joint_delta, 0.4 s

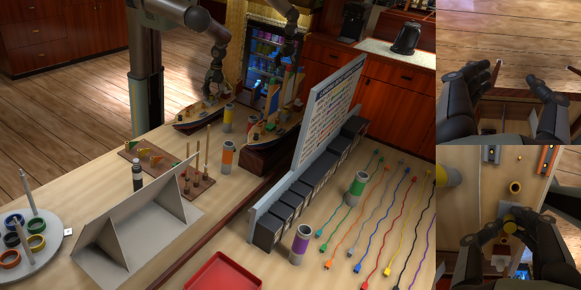R joints 87 12 -117 110 -68 -8 -1, 372 -48 945, -5 -7 -100, -99 -13 6, 20, tips 0 -18 145, 23 11 145, 0 20 148, -23 11 146. L joints 93 58 -123 70 -63 8 -83, 536 539 974, -1 5 -100, 99 -12 -1, 63, tips 0 41 145, 23 -40 146, 0 -40 147, -23 -39 146. Torso joints 897. Base. Camera 1154 -1395 1726, -39 72 -57, 85 52 7

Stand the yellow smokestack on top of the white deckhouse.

R500500500500500500500514t500491500i500512501m500508500r500512501 L500500500500500500500501t500501500i500500500m500500500r500500500 B500500500
